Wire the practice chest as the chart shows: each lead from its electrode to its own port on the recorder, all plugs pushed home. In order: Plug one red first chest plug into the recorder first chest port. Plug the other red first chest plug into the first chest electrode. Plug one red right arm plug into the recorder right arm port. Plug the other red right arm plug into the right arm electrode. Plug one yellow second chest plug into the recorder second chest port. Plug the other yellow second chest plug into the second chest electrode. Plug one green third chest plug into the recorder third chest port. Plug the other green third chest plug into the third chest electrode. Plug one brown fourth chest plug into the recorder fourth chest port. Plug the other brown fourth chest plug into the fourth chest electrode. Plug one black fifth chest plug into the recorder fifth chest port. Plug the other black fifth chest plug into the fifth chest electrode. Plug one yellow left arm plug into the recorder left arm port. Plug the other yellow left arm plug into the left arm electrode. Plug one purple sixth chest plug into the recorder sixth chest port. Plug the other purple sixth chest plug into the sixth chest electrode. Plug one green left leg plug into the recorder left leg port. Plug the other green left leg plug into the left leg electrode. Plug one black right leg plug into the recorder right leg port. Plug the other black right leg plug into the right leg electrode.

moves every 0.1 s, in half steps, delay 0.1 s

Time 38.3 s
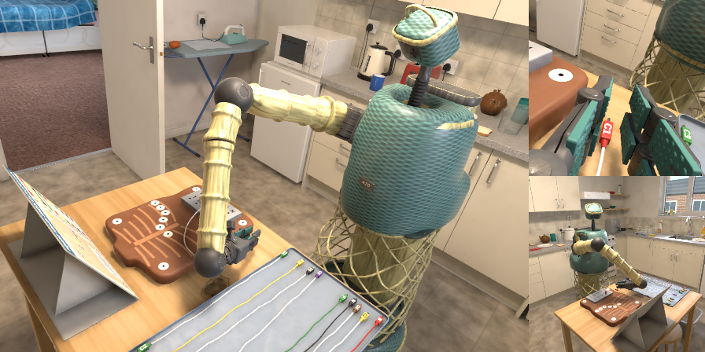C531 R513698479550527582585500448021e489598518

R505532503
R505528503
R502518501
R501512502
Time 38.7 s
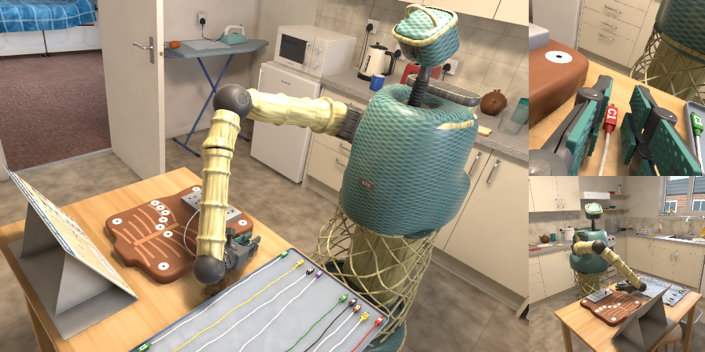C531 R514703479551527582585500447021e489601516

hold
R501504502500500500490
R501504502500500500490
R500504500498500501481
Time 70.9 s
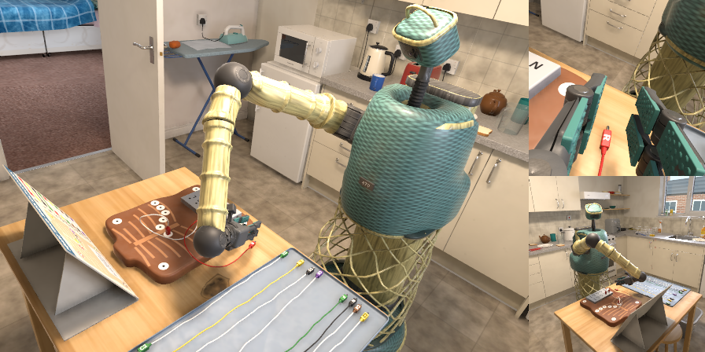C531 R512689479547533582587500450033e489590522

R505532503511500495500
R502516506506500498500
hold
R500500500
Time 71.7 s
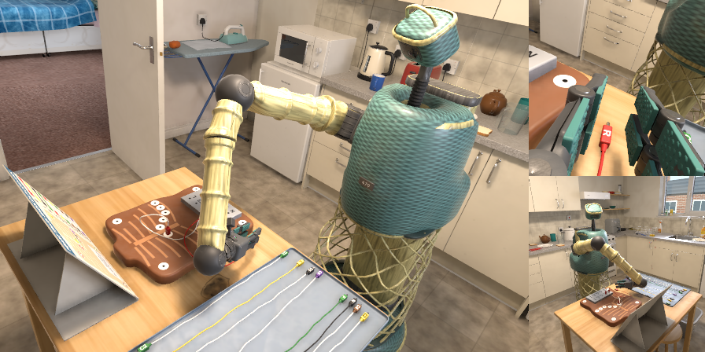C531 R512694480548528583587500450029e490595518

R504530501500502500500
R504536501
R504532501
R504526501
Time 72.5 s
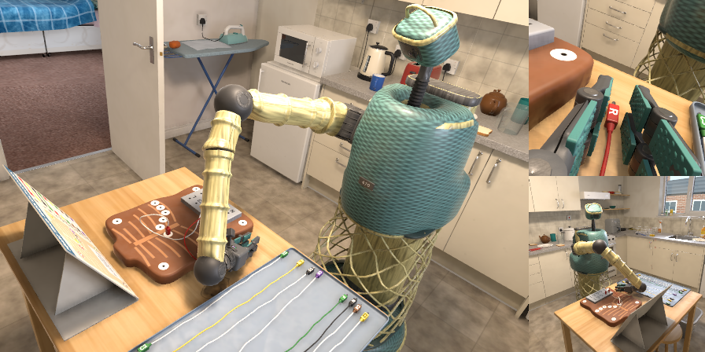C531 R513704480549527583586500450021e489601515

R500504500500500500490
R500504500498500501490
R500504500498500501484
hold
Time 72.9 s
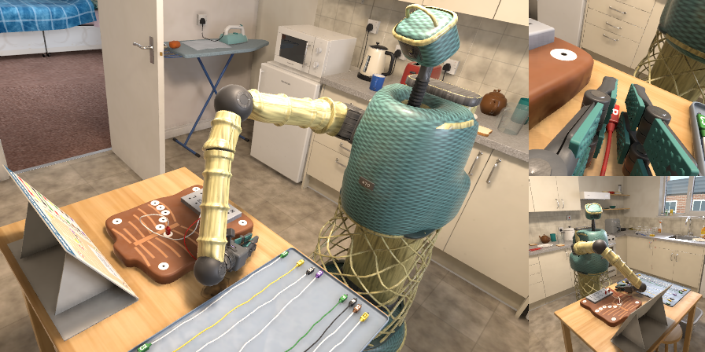C531 R513704480549527583586500450011e489601515

hold
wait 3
R502494499
R502482499495502504500e496480516
R498456501490502507500e496454530
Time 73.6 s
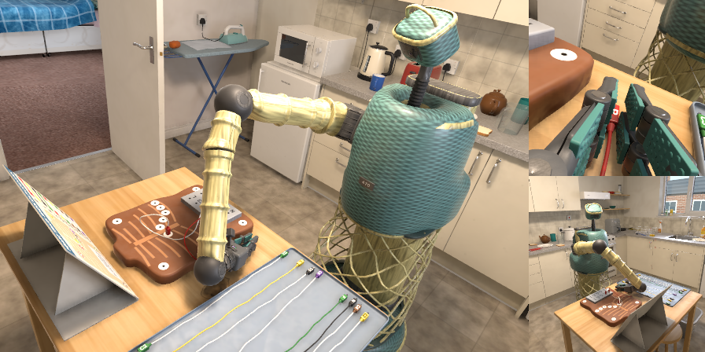C531 R513702480549529582586500449011e489599516

R494434500484502509500e499432540
R486418496479504512500e502416551
R481410493475506515500e506406563
R479402492472506519500e510404572
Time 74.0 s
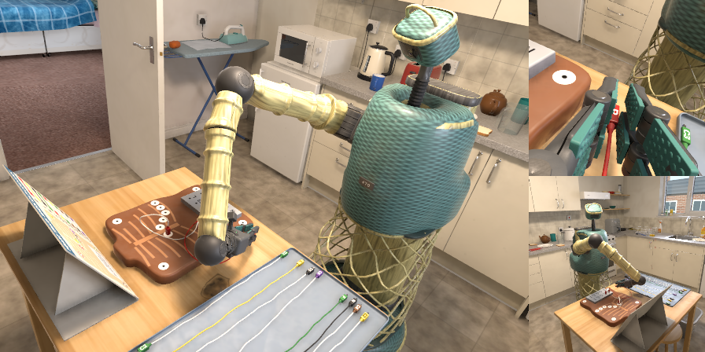C531 R511688480548543577585500447011e490582527

R476400490470504519500e514406575
R474404489470504519500e518414576
R471412487470506519500e519424572
R461432480471506521500e516442562
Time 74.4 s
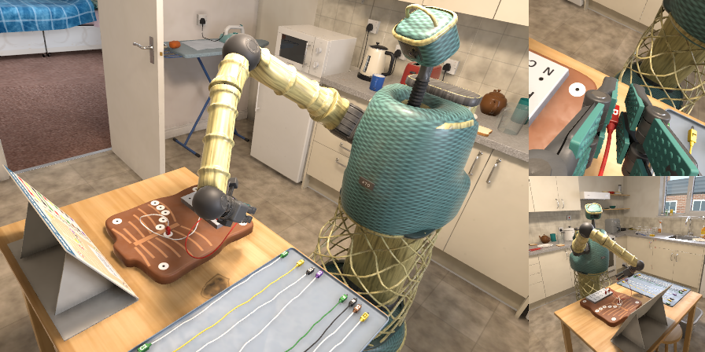C531 R506668477542565563583500444011e493563543

R449452473471506521500e510460549
R436474466471506521500e504478536
R431488462471504521500e500488529
R428496460471504523500e498492523
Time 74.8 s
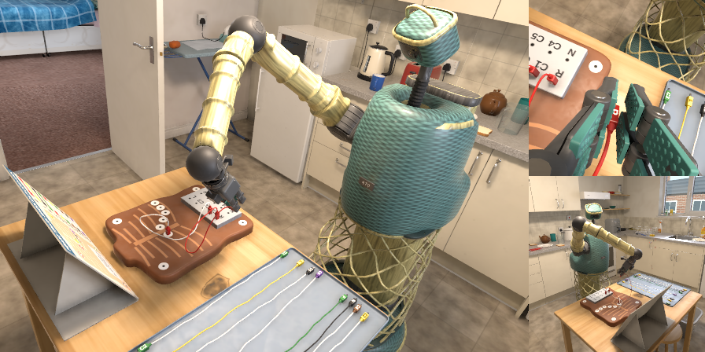C531 R494658471533583545580500441011e494557552

R428498459471506523500e498494521
R428498459471506523500e498494521
R430500460471504523500e498496521
R429502458470504525500e499496519
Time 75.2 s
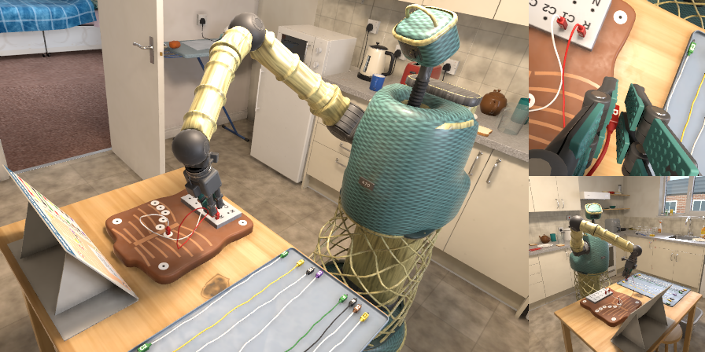C531 R476657461518596522578500438011e494556556

R430504460470506525500e499498517
R435512463472506525500e496500516
R440526465472506525500e494504514
R450546471474506524500e493506510
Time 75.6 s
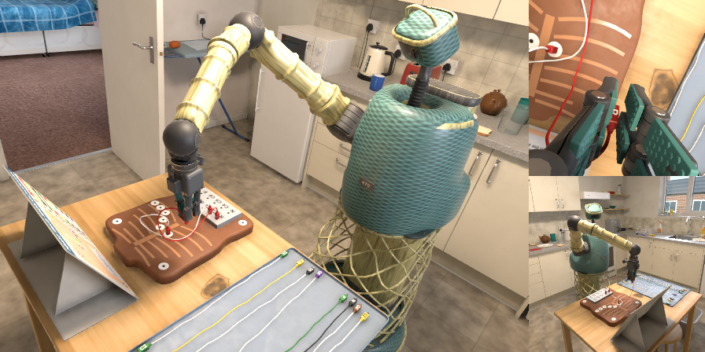C531 R464659454503600504576500435011e493556559

R460560478476504524500e493508506
R470568482475504522500
R475568484476504519500
R482554489484504515500
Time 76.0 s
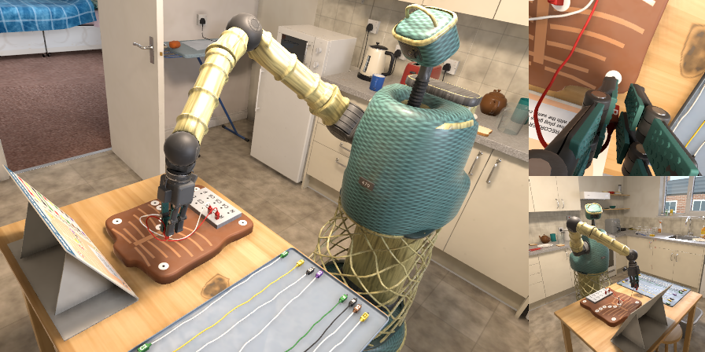C531 R454673449485598484573499432011e492558559

R490536493491502511500
R497518497
R500506500499500502500
hold
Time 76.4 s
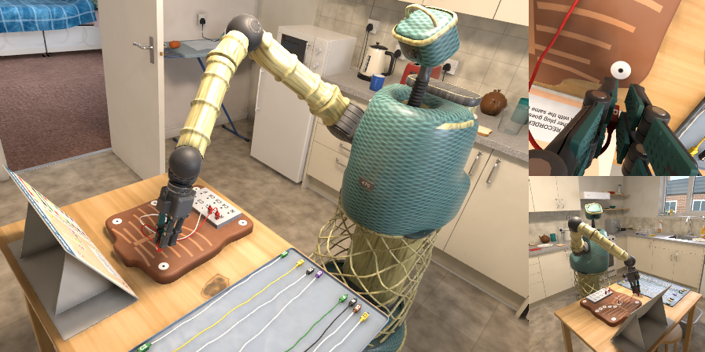C531 R453678448481596480573500431011e492558557

hold
R505512503
R506526505e495510497
R509542508e493514492
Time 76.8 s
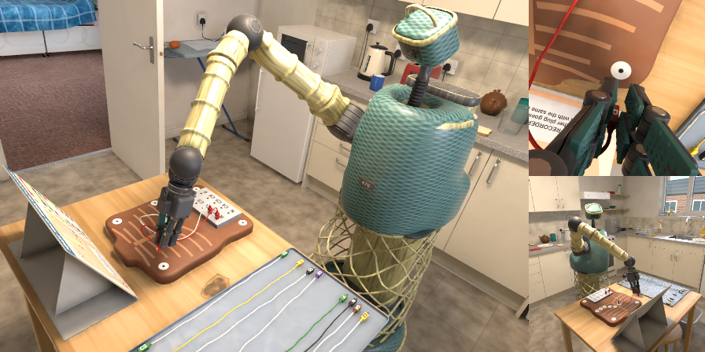C531 R453681448480596479573500431011e492559556

R511550509e494512487
R510546507e496510485
R507536504e496510487
R502528501e497510488
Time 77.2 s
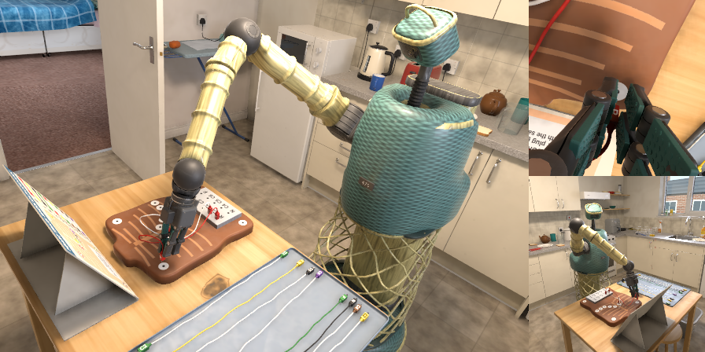C531 R455689450480596479573500431011e491561553

R500524500e497510488
R500524500e497510488
R500528500e497512488
R500532500e494516487
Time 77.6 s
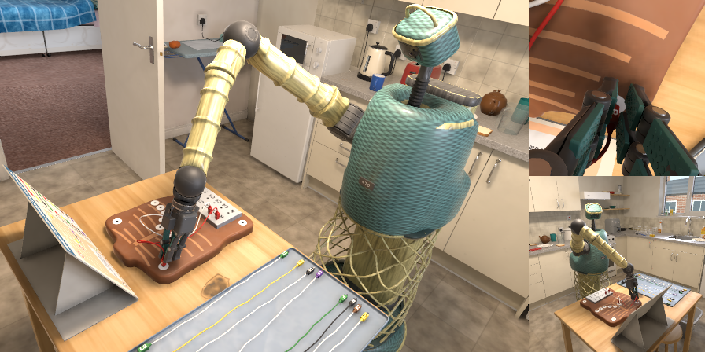C531 R455694450480596479573500431011e491563551

R500530500
R500524500
R500516500
R500510500
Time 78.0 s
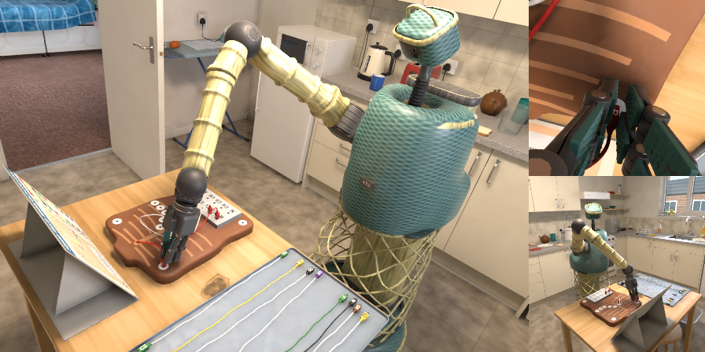C531 R455695450479595478573500431011e491562551

R500504500
R500502500
hold
hold
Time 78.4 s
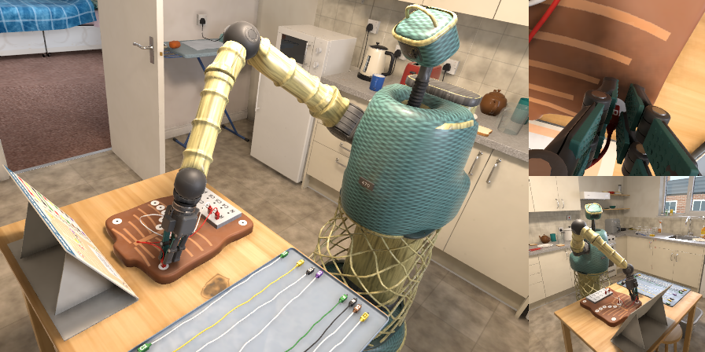C531 R455694450480596479573500431011e491563551

R502502499500500500510
R502502499500500500508
hold
hold
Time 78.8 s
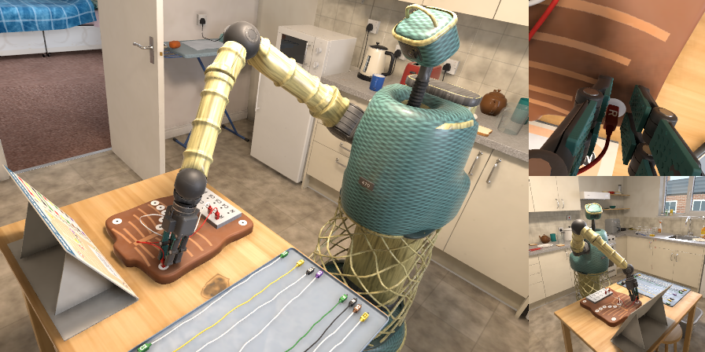C531 R455695450480596479573500431019e491563551

R501494502
R501484502
R504464501501500498500
R511440501505500494500e502486529
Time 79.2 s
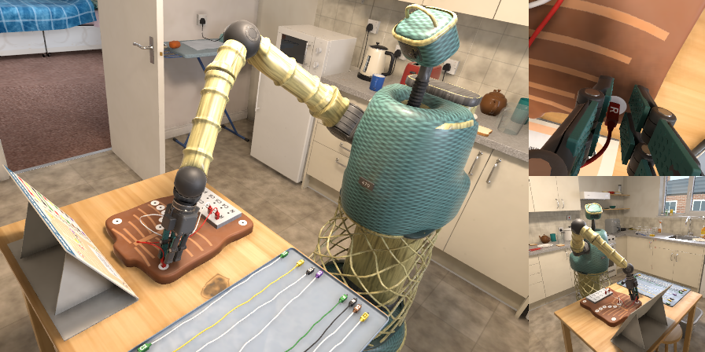C531 R456689450481596480573500431019e491561553

R518422499510500491500e505482530
R526414495514500485500e505486517
R540424488518500482503e508488500
R560444483522500481500e510492478
